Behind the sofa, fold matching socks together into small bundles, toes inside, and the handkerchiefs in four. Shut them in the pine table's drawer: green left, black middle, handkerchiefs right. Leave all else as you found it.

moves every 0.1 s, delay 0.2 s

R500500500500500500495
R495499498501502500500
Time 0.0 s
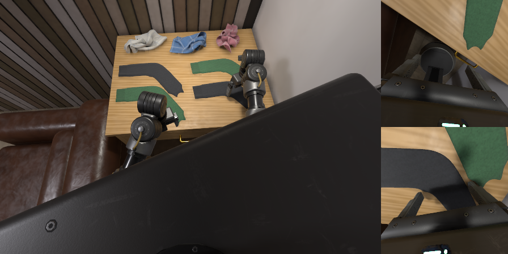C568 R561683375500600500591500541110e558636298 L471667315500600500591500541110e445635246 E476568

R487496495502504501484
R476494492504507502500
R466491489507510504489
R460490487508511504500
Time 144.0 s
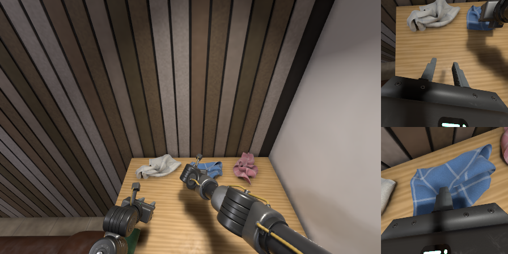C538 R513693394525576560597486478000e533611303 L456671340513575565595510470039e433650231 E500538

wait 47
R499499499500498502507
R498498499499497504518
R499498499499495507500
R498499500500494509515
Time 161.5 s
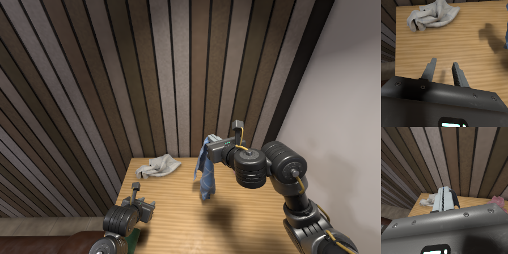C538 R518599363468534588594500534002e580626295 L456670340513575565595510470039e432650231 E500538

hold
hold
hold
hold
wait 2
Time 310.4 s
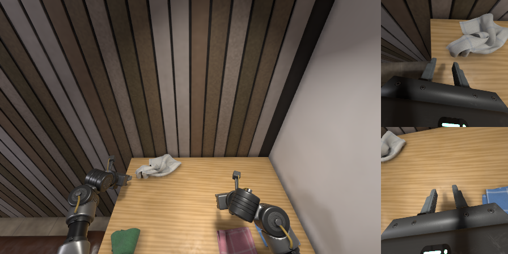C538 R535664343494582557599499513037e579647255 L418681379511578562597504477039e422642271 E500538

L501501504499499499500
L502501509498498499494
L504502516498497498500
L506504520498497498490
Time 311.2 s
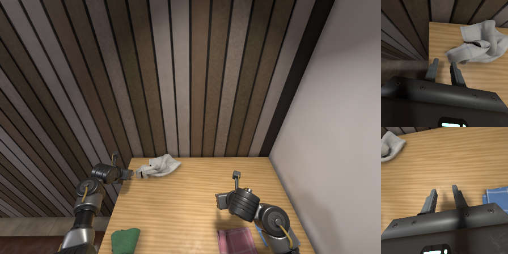C538 R535664343494582557599499513037e579647255 L420684388511580559598500482025e423637281 E500538

L506514515499497500500
L504517511
L502516506
L500511503500500501497
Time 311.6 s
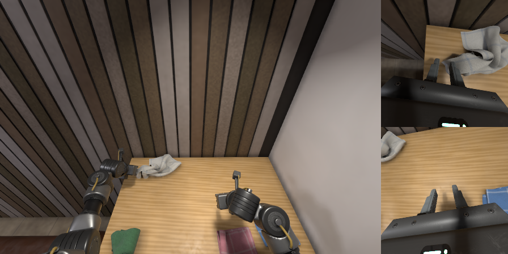C538 R535664343494582557599499513037e579647255 L423689395509581558599499486025e424632288 E500538

L500507500
hold
hold
hold
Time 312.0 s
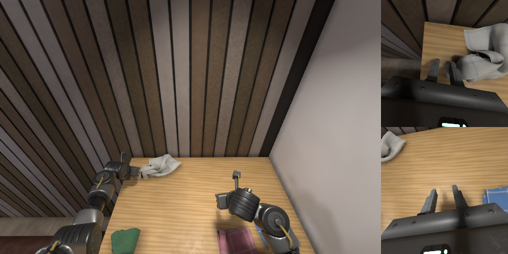C538 R535664343494582557599499513037e579647255 L423693396508581558599500486022e424631289 E500538

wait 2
L500496500
L500492500
L500488497
L499489493
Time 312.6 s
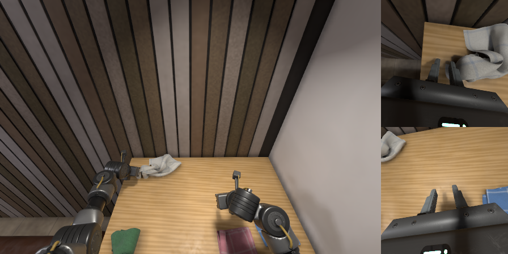C538 R535664343494582557599499513037e579647255 L423692396508581558599500486022e424631289 E500538

L499492491
L500497491
L500500494
hold
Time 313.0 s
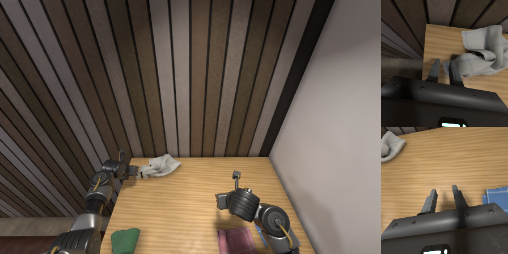C538 R535664343494582557599499513037e579647255 L423688393508581558599500486022e424634285 E500538

hold
hold
L500499500
hold
L500502500
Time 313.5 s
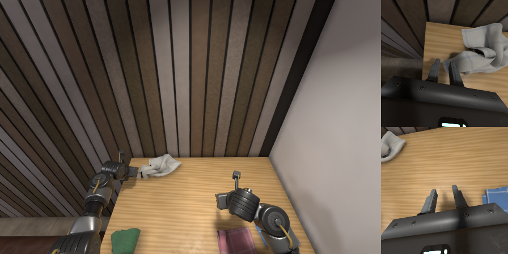C538 R535664343494582557599499513037e579647255 L423689393508581558599500486022e424634285 E500538

L501505499
L501508499
L501510499
L500510499
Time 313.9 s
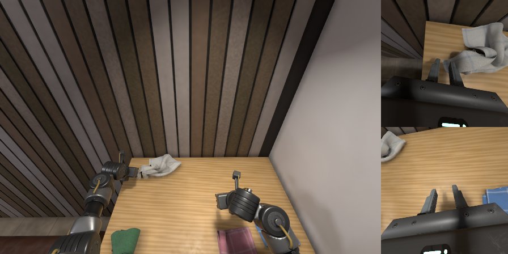C538 R535664343494582557599499513037e579647255 L423690392508581558599500486022e424634285 E500538

L500507499
hold
hold
hold
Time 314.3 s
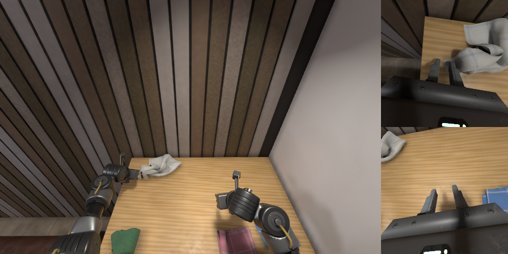C538 R535664343494582557599499513037e579647255 L423693392508581558599500486022e424634285 E500538

hold
L501501498
L502502497
L502503498
L501502499
L500502500
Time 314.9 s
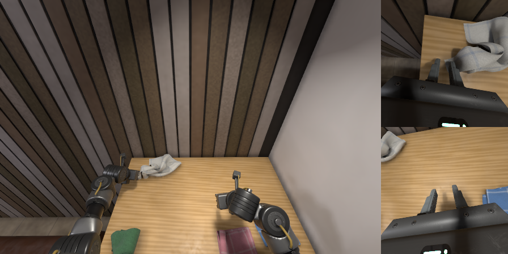C538 R535664343494582557599499513037e579647255 L424694391508581558599500486022e424635284 E500538

L500502500
L500503500
L500502500500500500493
hold
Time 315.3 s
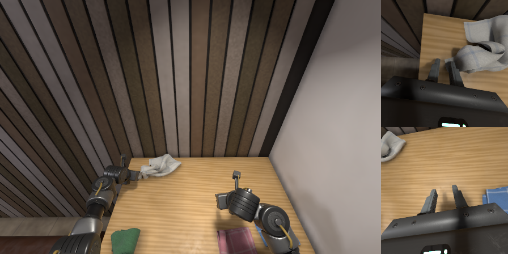C538 R535664343494582557599499513037e579647255 L424695391508581558599500486022e424635284 E500538

hold
hold
L500502500500500500493
hold
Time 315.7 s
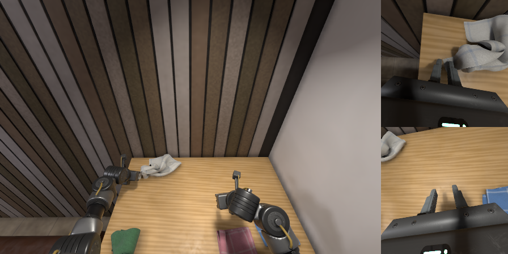C538 R535664343494582557599499513037e578647255 L424695392508581558599500486015e424634284 E500538

L500502499500500500493
hold
hold
hold
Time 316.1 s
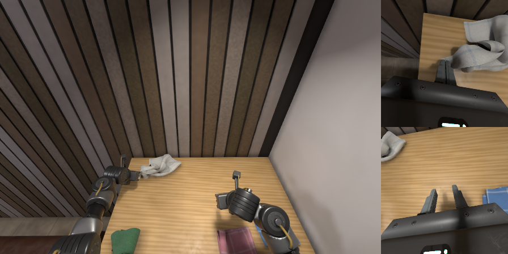C538 R535664343494582557599499513037e579647255 L424695392508581558599500486000e424635284 E500538

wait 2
L499503498
L497502495
L495502492
L494502490
L494502490
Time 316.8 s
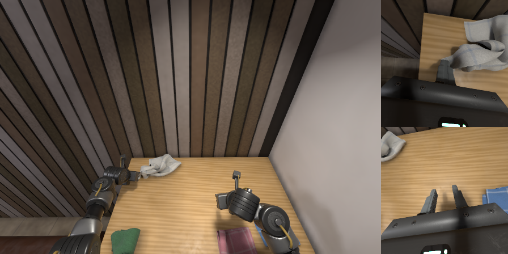C538 R535664343494582557599499513037e578647255 L423695390508581558599500486000e423636283 E500538

L494502491
L495502491
L495502491
L495502491
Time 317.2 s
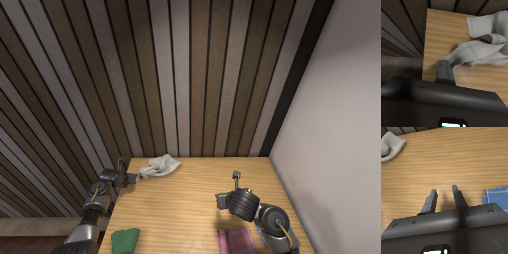C538 R535664343494582557599499513037e578647255 L421695387508581558599500486000e423638279 E500538

L494502491
L495502493
L497502496
hold
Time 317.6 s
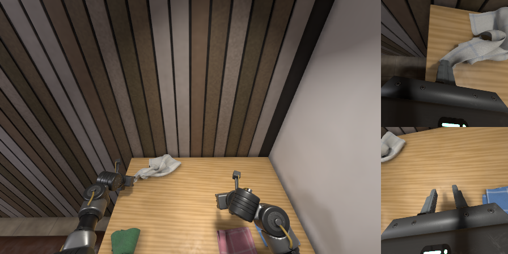C538 R535664343494582557599499513037e578647255 L419695384508581558599500486000e422639276 E500538

R500500500
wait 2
L500498499499500500510
L501494499499500500518
L503489500
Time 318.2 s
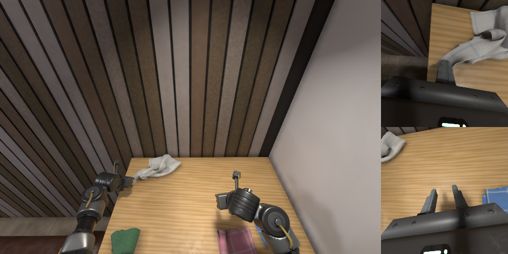C538 R535664343494582557599499513037e578647255 L419695383508581558599500486000e422639276 E500538

L505487500500500500517
L506488500
L506492500
L504496500
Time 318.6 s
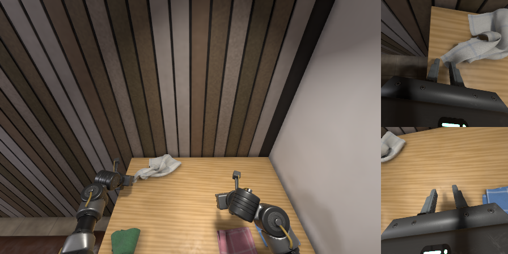C538 R535664343494582557599499513037e579647255 L420691383508581558599500486025e423640275 E500538

hold
hold
L500502501
L500504501
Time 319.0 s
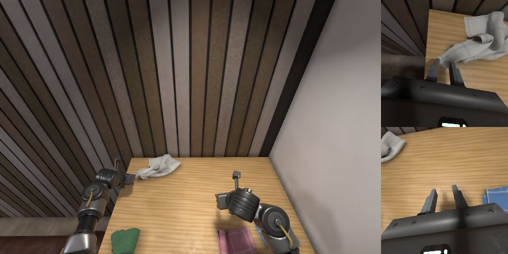C538 R535664343494582557599499513037e579647255 L421689383508581558599500486025e424640275 E500538

L500507502
L501510502
L501509502
L500507501
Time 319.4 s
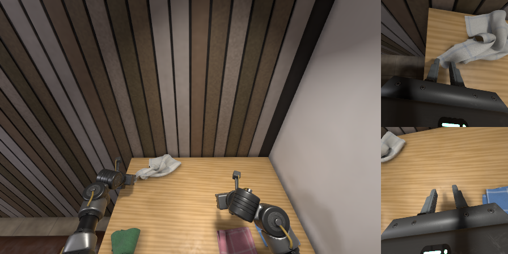C538 R535664343494582557599499513037e578647255 L422692384508581558599500486025e423639276 E500538

L500503501
hold
hold
hold
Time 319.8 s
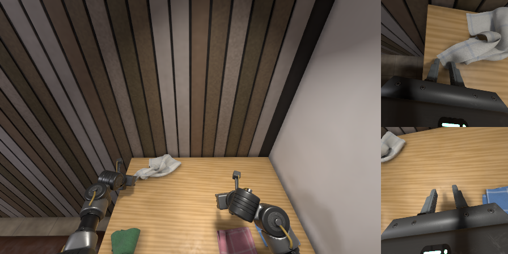C538 R535664343494582557599499513037e579647255 L422694384508581558599500486025e423639276 E500538

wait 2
L500501500
L500502500
L500503500
L500503500
L500503499
L500503499
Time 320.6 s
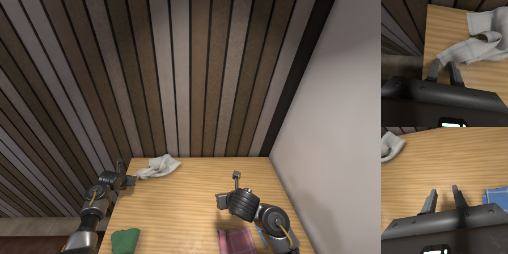C538 R535664343494582557599499513037e579647255 L422695384508581558599500486025e423639276 E500538

hold
L500504500500500500495
hold
L500503499
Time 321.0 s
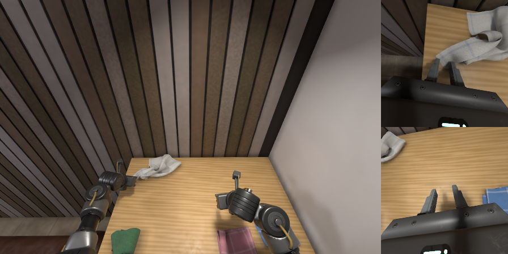C538 R535664343494582557599499513037e578647255 L422695384508581558599500486025e423639277 E500538

hold
L499504499499500500495
hold
L499503499499500500495
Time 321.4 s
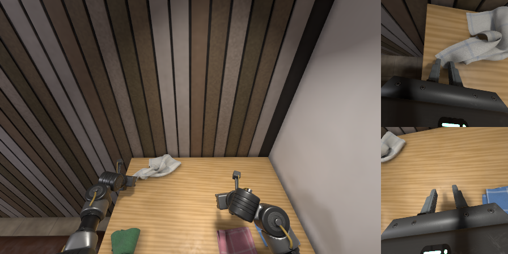C538 R535664343494582557599499513037e578647255 L422695384509581558599500486015e423639276 E500538

hold
L499504500499500500496
hold
L499503500500500500505
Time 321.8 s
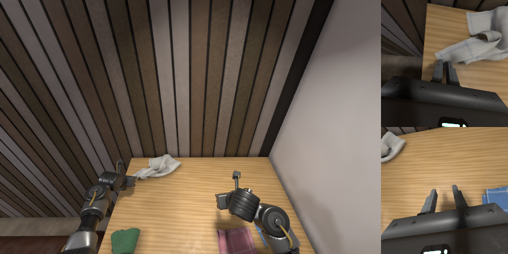C538 R535664343494582557599499513037e578647255 L422695384509581558599499486004e423639277 E500538

hold
L499503499499499501495
L500503499
L500503499499500500500
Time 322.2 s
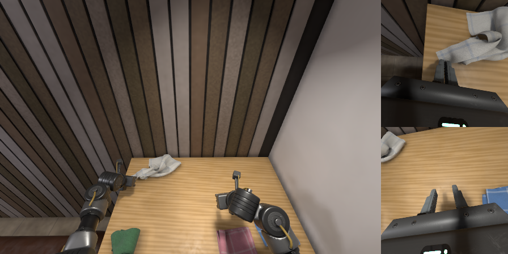C538 R535664343494582557599499513037e578647255 L422695384509581558599499486005e423639277 E500538

L500504500
hold
hold
hold
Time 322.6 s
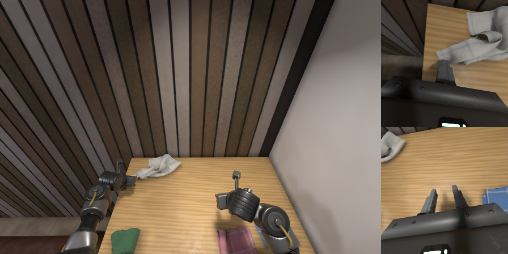C538 R535664343494582557599499513037e578647255 L422695384508581558599499486000e423639277 E500538

L500499498500500500510
L500494497500500500511
L500489497499500500500
L500485496498500500510
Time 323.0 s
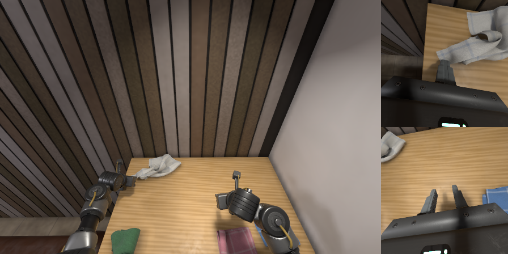C538 R535664343494582557599499513037e579647255 L422694383508581558599500486011e423639275 E500538

L500486496493500501500
L499488497489500502505
L499491499488500502500
L499495499490500502500
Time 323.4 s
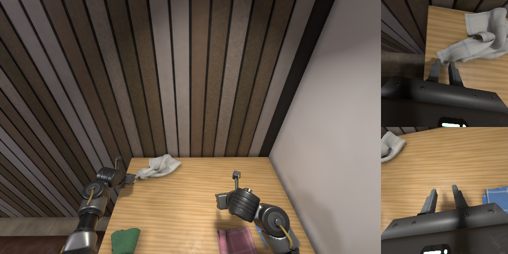C538 R535664343494582557599499513037e578647255 L421688382507587549599500486026e424638278 E500538

hold
hold
hold
hold
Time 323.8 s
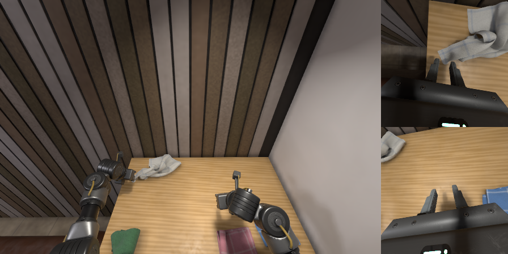C538 R535664343494582557599499513037e579647255 L421687382506590543599500486026e424636282 E500538

hold
hold
L501500503499501500500
L502500506498502500500
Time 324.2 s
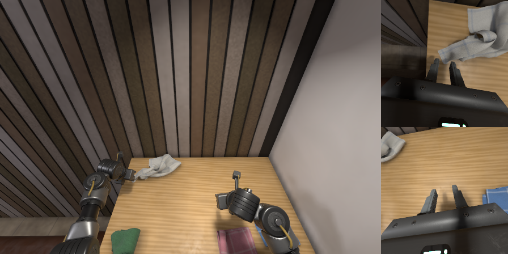C538 R535664343494582557599499513037e579647255 L421687382506590543599500486026e424636282 E500538

L502500510497503500500
L503502512497503500500
L503504514497503501500
L502508511496503501500
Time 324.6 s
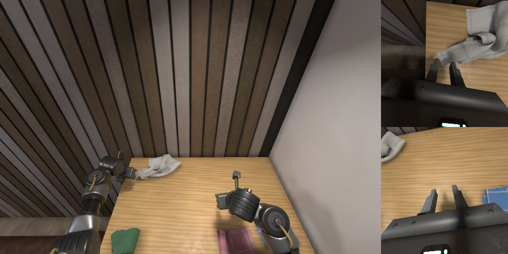C538 R535664343494582557599499513037e579647255 L422688385507591540598500483026e423632287 E500538

L501510507496502501500
L501513504
L501512502499501500500
L500509501
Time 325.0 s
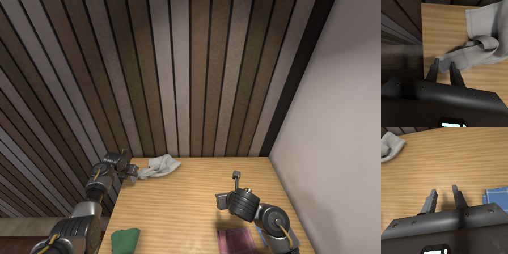C538 R535664343494582557599499513037e579647255 L423692389507593535598500480026e423627294 E500538

hold
hold
hold
L501501499
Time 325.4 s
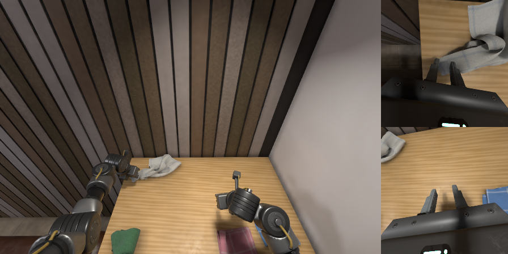C538 R535664343494582557599499513037e579647255 L423694389508593535598500479026e422626295 E500538

L500502499
L500503500
L500503500
L500503500
L500503500
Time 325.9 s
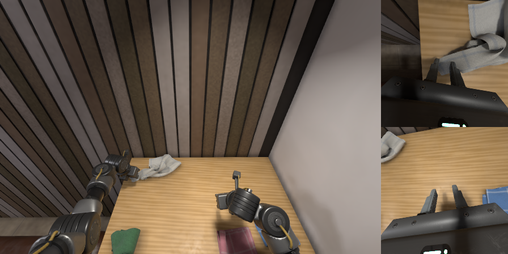C538 R535664343494582557599499513037e579647255 L423695389508593535598500479026e422626295 E500538

L500504500
L500504500499500500500
L500504500499500500492
hold
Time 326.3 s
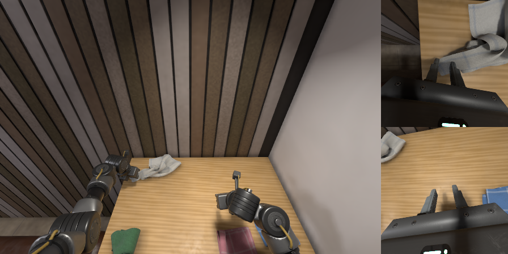C538 R535664343494582557599499513037e578647255 L423695390508593535598500479026e422626296 E500538

hold
L500503499
L499503499500500501496
L499504499
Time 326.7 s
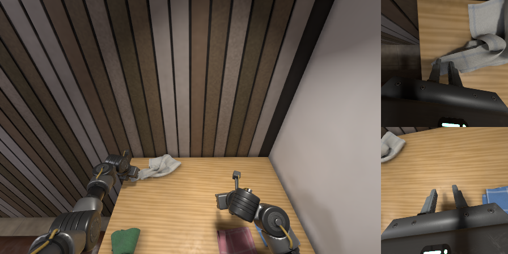C538 R535664343494582557599499513037e578647255 L423695390508593535598499479018e422626296 E500538

L499504499500500500495
hold
L499504499499500500497
hold
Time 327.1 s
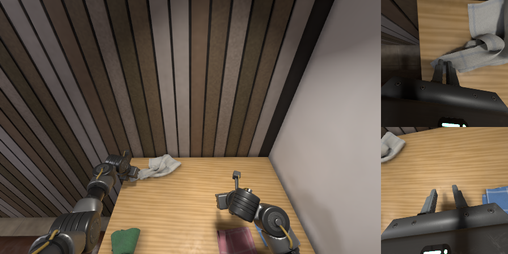C538 R535664343494582557599499513037e578647255 L423695389508593535598499479009e422626296 E500538

L499504500499500501495
hold
hold
hold
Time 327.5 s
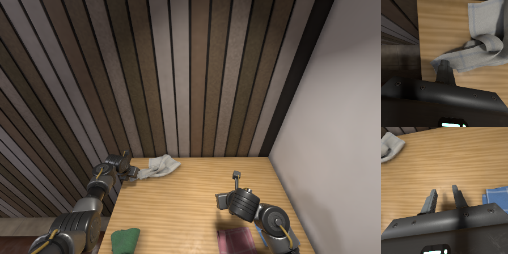C538 R535664343494582557599499513037e578647255 L423695390508593535598500479000e422625296 E500538

L499499499
L499495499500499500517
L497491499
L495489499500500500528
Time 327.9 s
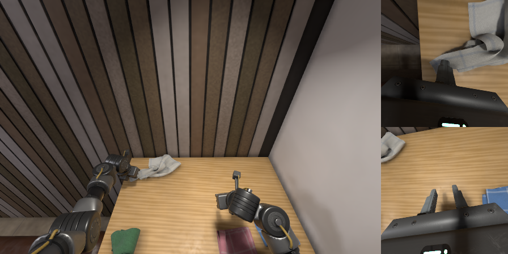C538 R535664343494582557599499513037e578647255 L423695389507594535598500479000e422626295 E500538

L493490499
L494493500
L496498501
hold
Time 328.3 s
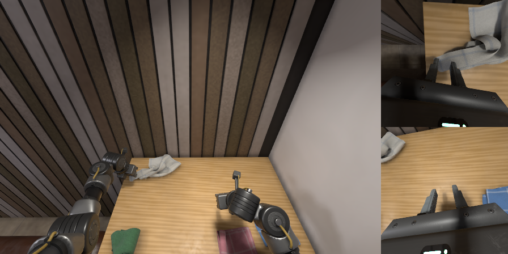C538 R535664343494582557599499513037e578647255 L421691389507593535598500479028e421627295 E500538

hold
L500499499
hold
hold
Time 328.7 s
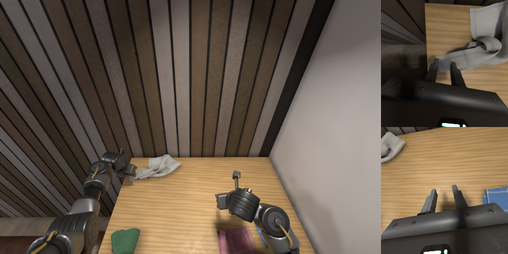C538 R535664343494582557599499513037e578647255 L420691389507594535598500479028e421626295 E500538

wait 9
L500500500
L500501500
L501502501500500499500
L502504501499500498500
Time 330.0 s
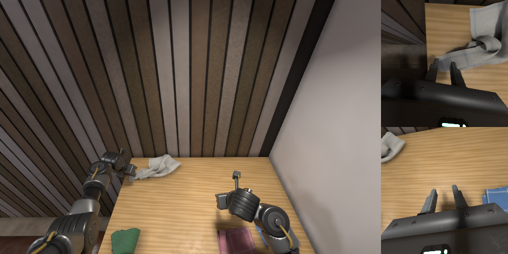C538 R535664343494582557599499513037e578647255 L420691389507594535598500479028e421626295 E500538

L503506502499501498500
L504508501498501498500
L503507501
L502504501499500498500
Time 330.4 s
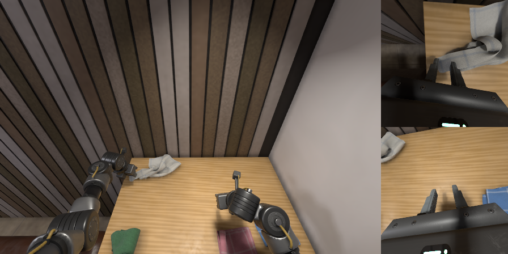C538 R535664343494582557599499513037e579647255 L421693389510594534598497479028e421624297 E500538

L501502500
hold
hold
hold
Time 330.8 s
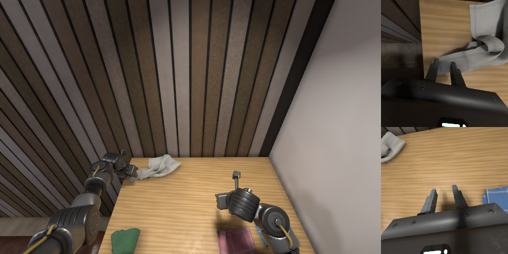C538 R535664343494582557599499513037e579647255 L422694390512594532598495478028e421623298 E500538

L500502500
L500503500
L500504500
L500504500
L500505500
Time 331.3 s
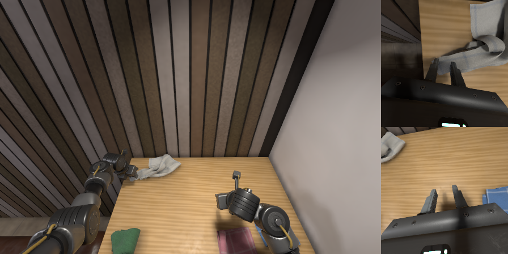C538 R535664343494582557599499513037e579647255 L422695390512594532598495478028e421623299 E500538

hold
L500504500
hold
hold
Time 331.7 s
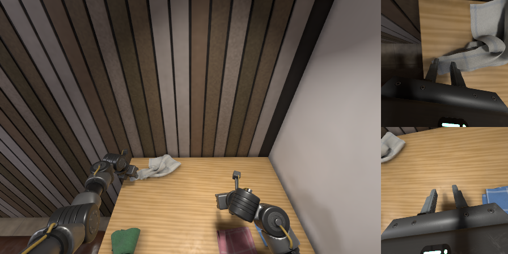C538 R535664343494582557599499513037e578647255 L422695390512594533598495478028e421622300 E500538

L500504499
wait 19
L500504499500500500492
hold
L500504499499500499490
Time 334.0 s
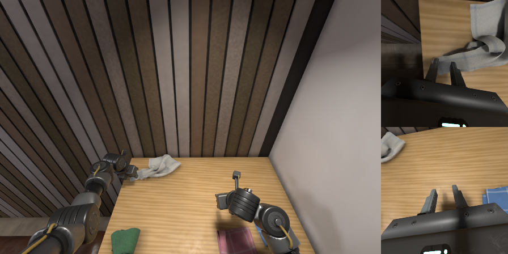C538 R535664343494582557599499513037e578647255 L422695390512594533598496478026e421623299 E500538

hold
L500505499499500499494
L500504499499501499500
L500504499499501499497
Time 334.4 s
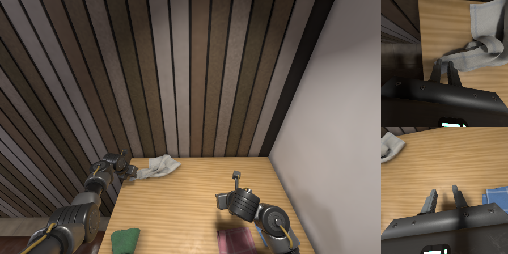C538 R535664343494582557599499513037e578647255 L422695390513594532597494478010e421622299 E500538

hold
L499505499500500498495
hold
L500504499499500499500
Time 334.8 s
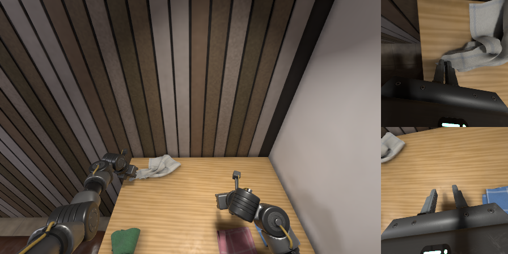C538 R535664343494582557599499513037e578647255 L422695390514594532597493477000e420621300 E500538

hold
hold
hold
L500500498501498500510
